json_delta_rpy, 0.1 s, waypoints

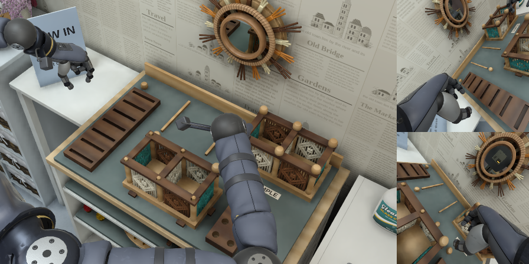R 581 -173 989, 0 -1 -100, 87 49 0, 22, tips 16 20 125, 15 72 125, 7 43 74, -10 40 66, -21 39 60. L 468 258 1018, 0 0 -100, -97 26 0, 21, tips 15 -22 125, 15 -72 126, 6 -43 74, -10 -40 66, -21 -39 60. Base. Camera -23 -618 1931, 48 43 -76, 68 -74 1

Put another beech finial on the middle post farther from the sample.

{"right": {"position": {"x": 6.2, "y": -27.8, "z": -0.5}, "rotation": {"roll": 0.0, "pitch": 0.1, "yaw": 17.4}, "thumb": {"thumb_x": 0.3, "thumb_y": -0.8, "thumb_z": 0.2}, "index": {"index_x": -0.1, "index_y": 0.0, "index_z": 0.0}, "middle": {"middle_x": 0.0, "middle_y": 0.1, "middle_z": 0.2}, "ring": {"ring_x": -0.1, "ring_y": 0.6, "ring_z": -0.6}, "little": {"little_x": 0.3, "little_y": 0.0, "little_z": 0.0}}, "left": {"position": {"x": 0.0, "y": -0.1, "z": -0.8}, "thumb": {"thumb_x": 0.2, "thumb_y": 0.5, "thumb_z": 0.0}, "index": {"index_x": -0.2, "index_y": 0.2, "index_z": -0.1}, "middle": {"middle_x": -0.1, "middle_y": -0.1, "middle_z": 0.2}, "ring": {"ring_x": 0.0, "ring_y": 0.0, "ring_z": -0.1}, "little": {"little_x": 0.2, "little_y": 0.1, "little_z": 0.1}}, "base": {"forward": 0.5, "left": 0.0, "turn_left": 0.0}}
